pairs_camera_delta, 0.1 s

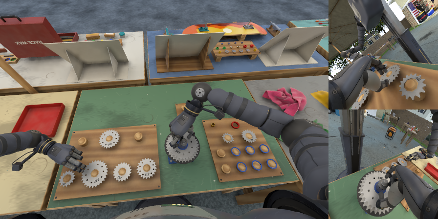R 78 137 610, 11 74 66, -82 44 -37, 30, tips 16 16 107, 16 78 108, 6 44 70, -10 41 61, -21 40 56. L -358 247 632, 54 63 56, -75 6 65, 19, tips 15 -30 124, 24 -64 126, 7 -64 125, -10 -40 66, -21 -39 60. Base. Head -5 55. Camera 720, 0 -57 -82

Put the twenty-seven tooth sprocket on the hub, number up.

R: position x=+0 y=+0 z=+0 grip=-1 thumb thumb_x=+0 thumb_y=+0 thumb_z=+0 index index_x=+0 index_y=+0 index_z=+0 middle middle_x=+0 middle_y=-1 middle_z=+4 ring ring_x=+0 ring_y=+0 ring_z=+2 little little_x=+0 little_y=+0 little_z=+1 | L: position x=+0 y=+0 z=+0 grip=-1 thumb thumb_x=+0 thumb_y=+0 thumb_z=+0 index index_x=+0 index_y=-1 index_z=+0 ring ring_x=+0 ring_y=+0 ring_z=+0 little little_x=+0 little_y=+0 little_z=+0 | base forward=+0 left=+0 turn_left=+0.0
